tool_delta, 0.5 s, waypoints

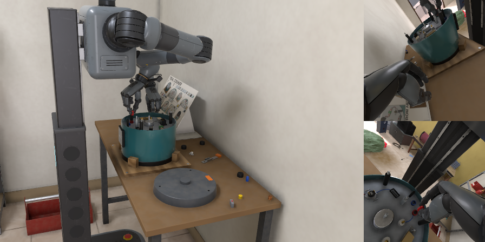R -208 463 1450, 0 100 0, -81 0 -59, 0, tips 17 36 123, 24 56 125, 6 45 64, -14 42 56. L -137 550 1702, 0 100 0, -52 0 85, 22, tips 17 -28 123, 25 -66 124, 6 -66 124, -13 -41 67. Base. Camera 682, 1 33 94, 100 -5 0

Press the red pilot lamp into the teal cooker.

R500502525500500499500t505517494i498482492m500500500r500500500 L500500500500500500501t500500500i500500500m500500500r500500500 B500500500
